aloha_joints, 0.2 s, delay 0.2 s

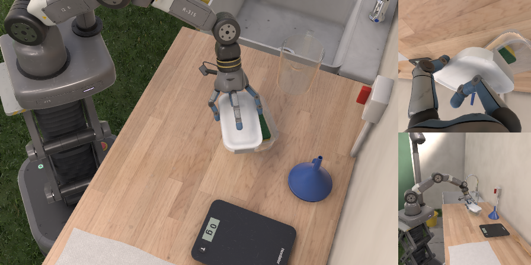R joints -58 50 67 -32 53 2, 392 407 112, 48 -3 -88, 27 96 12, 93, tips 0 -44 125, -17 0 79, 0 62 124, -95 0 109. Torso joints 293. Camera 1084 -30 1224, -50 25 -83, 39 92 3
[-1.005, 0.864, 1.173, -0.553, 0.922, 0.040, 0.73, 0.000, -0.044, 0.125, -0.017, 0.000, 0.079, 0.000, 0.062, 0.124, -0.095, 0.000, 0.109, 0.293]

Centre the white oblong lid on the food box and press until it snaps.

[-1.091, 0.965, 1.029, -0.550, 0.918, -0.012, 0.62, 0.000, -0.031, 0.123, -0.017, 0.000, 0.079, 0.000, 0.045, 0.126, -0.096, 0.000, 0.109, 0.293]
